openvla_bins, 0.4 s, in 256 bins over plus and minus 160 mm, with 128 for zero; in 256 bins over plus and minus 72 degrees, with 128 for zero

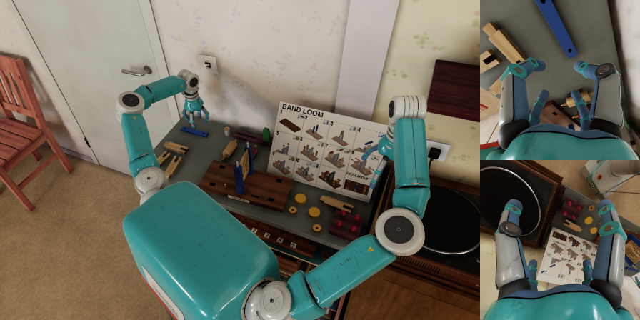R 412 27 993, 8 69 72, -69 -49 54, 126, tips 0 -73 123, 72 0 123, 0 72 123, -72 0 123. L -192 -179 1589, 8 69 72, 21 -72 66, 60, tips 0 36 123, 37 0 123, 0 -37 123, -37 0 123. Base. Camera 1125, -8 -69 -72

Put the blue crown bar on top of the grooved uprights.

128 128 128 128 128 128 255 128 128 128 128 128 128 128 128 128 128 128 128 108 141 191 123 94 92 120 128 128 128 128 128 128 128 128 128 128 128 128 128 128 128
